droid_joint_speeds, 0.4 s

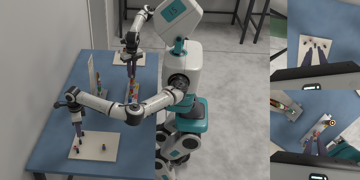R joints 125 13 -97 103 -56 84 -44, 338 5 1026, 0 0 -100, -76 -65 0, 20. L joints 100 56 -93 68 -87 97 -144, 532 447 938, 0 0 -100, 41 -91 0, 24. Torso joints 305. Base. Camera 78 1370 2008, 13 -77 -62, -98 -18 1

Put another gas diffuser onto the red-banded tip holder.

[-0.06, 0.00, -0.05, 0.06, -0.07, -0.07, 0.03, 0.92, 0.00, 0.00, 0.00, 0.00, 0.00, 0.00, 0.00, 0.81, 0.000, 0.000, 0.000, 0.000]
